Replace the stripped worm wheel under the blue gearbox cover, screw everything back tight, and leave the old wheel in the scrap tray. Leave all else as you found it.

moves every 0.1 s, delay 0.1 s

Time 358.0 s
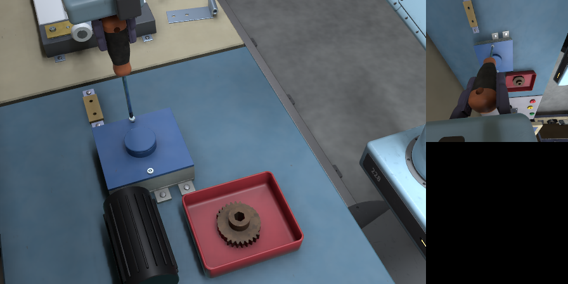C552 R470617389500600500591500542033e552572394

R501504495500533500500
R500504493500546499500
R499504492500550500500
R498504493500552500500
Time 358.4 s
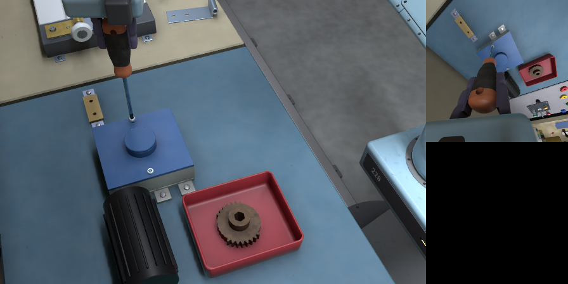C552 R471618387500600500600500492033e552572392

R497504493500552500500
R495504493500553500500
R494504494500553500500
R493504495500554500500
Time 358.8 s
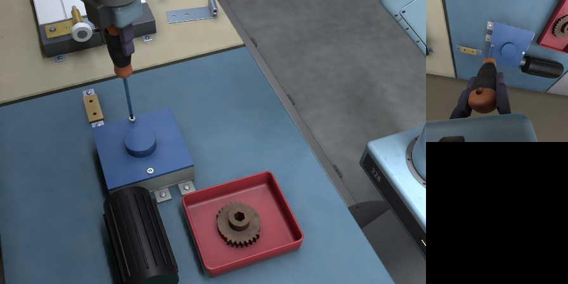C552 R469618384500600500565500424033e551572387

R492504497500554500500
R491504498500555500500
R491504500500556500500
R491504502500557501500
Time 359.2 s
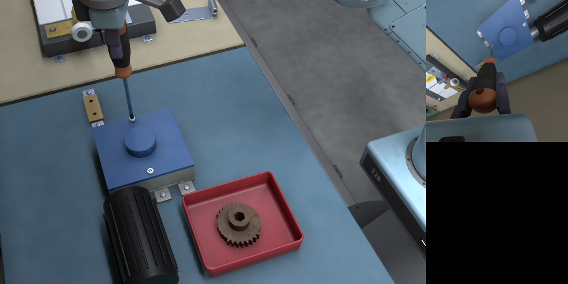C552 R466618383500600500489500401033e548576382

R492504504500557500500
R492504505500558500500
R494504506500558500500
R495504507500558500500
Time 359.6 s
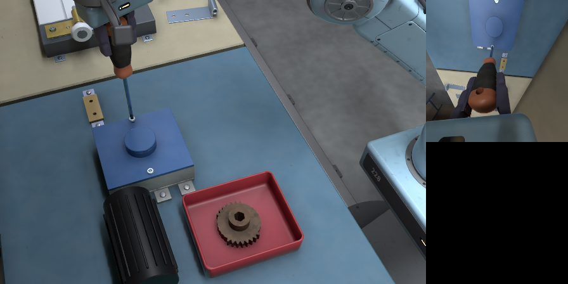C552 R463618384500600500418500443033e544580380

R497504508500557500500
R498505508500555500500
R501505508500555500500
R502505507500555500500
